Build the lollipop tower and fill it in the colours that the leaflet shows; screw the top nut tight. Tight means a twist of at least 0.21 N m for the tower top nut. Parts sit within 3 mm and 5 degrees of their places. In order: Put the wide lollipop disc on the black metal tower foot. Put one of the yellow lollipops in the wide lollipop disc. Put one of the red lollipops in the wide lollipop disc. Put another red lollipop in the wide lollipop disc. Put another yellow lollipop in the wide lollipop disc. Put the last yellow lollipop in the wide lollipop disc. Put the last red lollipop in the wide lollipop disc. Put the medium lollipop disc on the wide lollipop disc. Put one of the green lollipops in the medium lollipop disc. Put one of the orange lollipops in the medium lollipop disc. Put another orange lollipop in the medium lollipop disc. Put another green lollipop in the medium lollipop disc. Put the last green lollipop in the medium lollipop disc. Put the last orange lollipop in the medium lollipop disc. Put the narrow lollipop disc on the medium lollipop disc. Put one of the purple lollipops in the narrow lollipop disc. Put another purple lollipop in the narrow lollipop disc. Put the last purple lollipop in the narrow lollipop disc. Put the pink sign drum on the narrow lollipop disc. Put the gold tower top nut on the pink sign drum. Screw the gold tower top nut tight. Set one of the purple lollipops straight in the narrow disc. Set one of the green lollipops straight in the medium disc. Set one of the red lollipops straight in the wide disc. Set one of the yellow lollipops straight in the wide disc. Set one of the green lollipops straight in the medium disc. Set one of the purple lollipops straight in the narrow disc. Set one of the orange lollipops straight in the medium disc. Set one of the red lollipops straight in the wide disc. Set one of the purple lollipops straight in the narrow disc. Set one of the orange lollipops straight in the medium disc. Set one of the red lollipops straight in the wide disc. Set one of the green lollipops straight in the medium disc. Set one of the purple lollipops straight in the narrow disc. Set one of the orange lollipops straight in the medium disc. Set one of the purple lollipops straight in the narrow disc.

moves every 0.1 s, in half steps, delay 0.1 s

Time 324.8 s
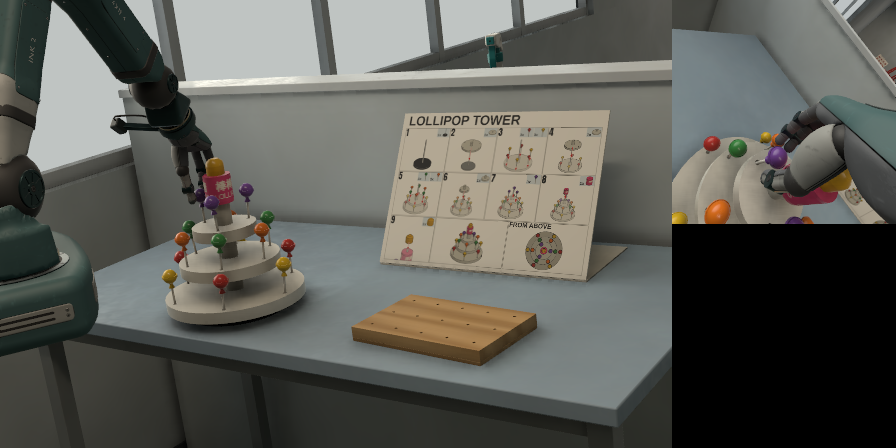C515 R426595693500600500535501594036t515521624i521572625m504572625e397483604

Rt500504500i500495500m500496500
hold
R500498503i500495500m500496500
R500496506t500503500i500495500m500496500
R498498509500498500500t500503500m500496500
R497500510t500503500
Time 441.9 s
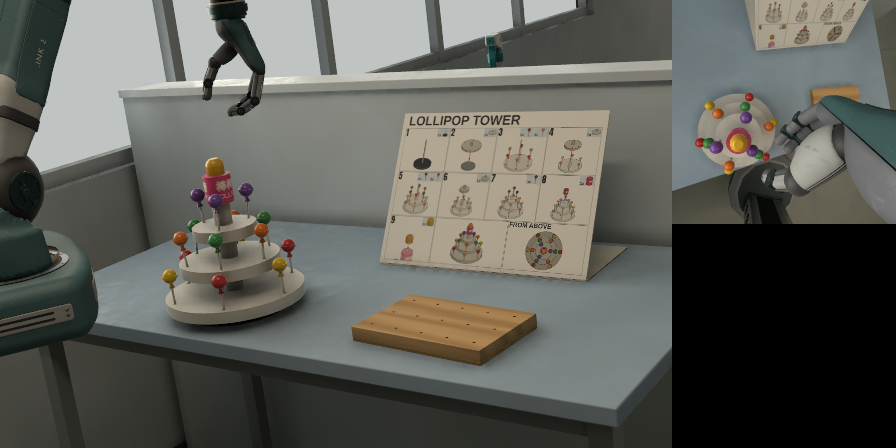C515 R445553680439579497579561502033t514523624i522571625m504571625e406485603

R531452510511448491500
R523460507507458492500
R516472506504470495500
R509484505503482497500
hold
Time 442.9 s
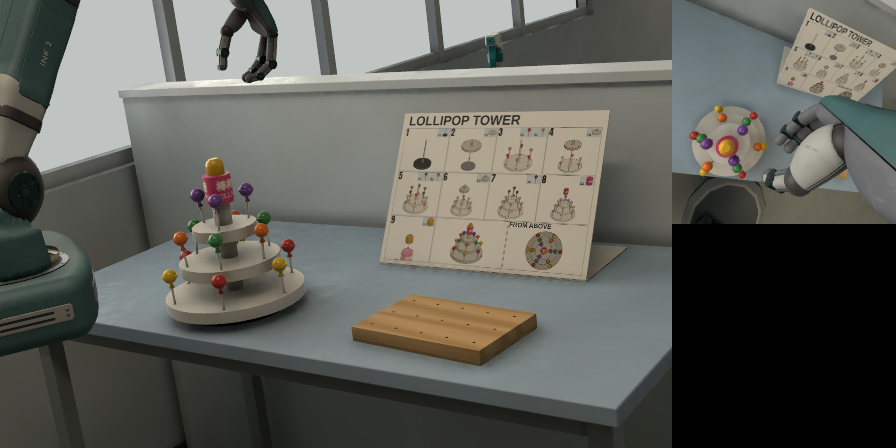C515 R452543682450584480575554538033t514523624i522571625m504571625e408486605

hold
hold
hold
hold
hold
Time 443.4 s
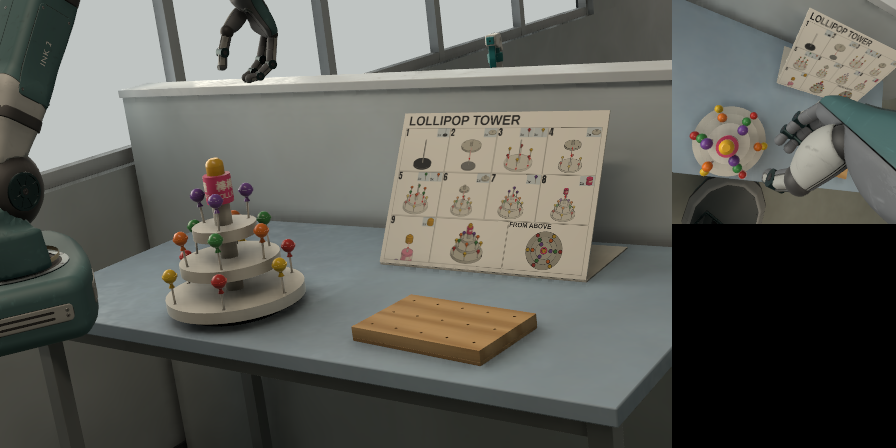C515 R452543682450584480575554538033t514523624i522571625m504571625e408486605

done
